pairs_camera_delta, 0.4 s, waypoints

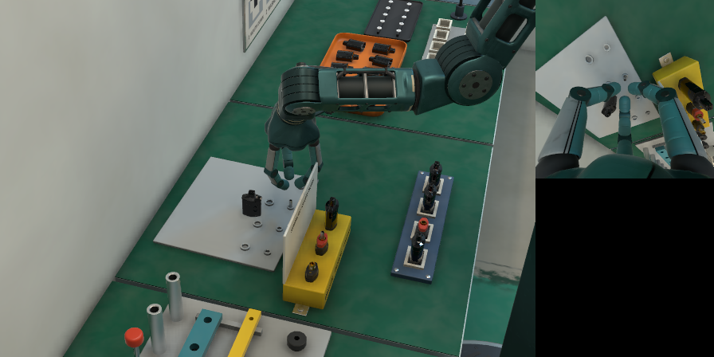R 43 1 1468, 0 79 61, 18 60 -78, 14, tips 0 -16 152, 13 7 152, -13 8 152. Base. Camera 979, 0 -79 -62

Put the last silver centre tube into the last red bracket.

position x=+0 y=+38 z=+29 rotation rx=+0.0 ry=+0.1 rz=-0.1 grip=-4 thumb thumb_x=+0 thumb_y=+1 thumb_z=+0 index index_x=-2 index_y=-1 index_z=-1 middle middle_x=+2 middle_y=-1 middle_z=-1 | base forward=+0 left=+0 turn_left=+0.0
